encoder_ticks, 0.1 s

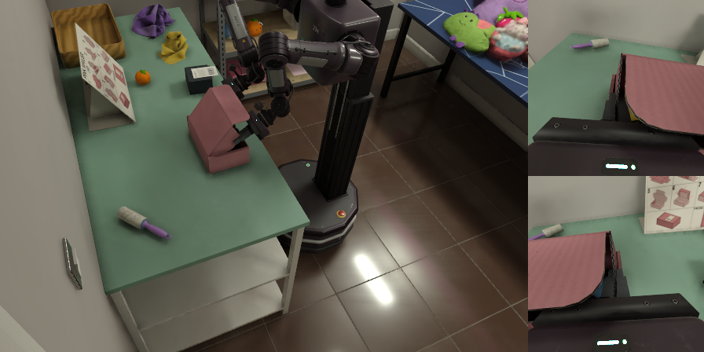R joints 102 28 -143 127 -26 -78 -17, 478 -129 910, 88 1 -47, 0 -100 -3, 2. L joints 105 -11 -147 120 -84 -58 66, 472 110 911, 88 4 -48, 7 -100 3, 2. Torso joints 740. Base. Camera 878 1194 2015, -29 -60 -75, -92 40 4
3209,2363,416,3492,1752,1158,1849,2,3242,1927,381,3417,1087,1386,2803,2,740,0,0,2048

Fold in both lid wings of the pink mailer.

3216,2357,409,3492,1757,1162,1858,22,3240,1928,382,3416,1086,1388,2809,0,740,0,0,2048
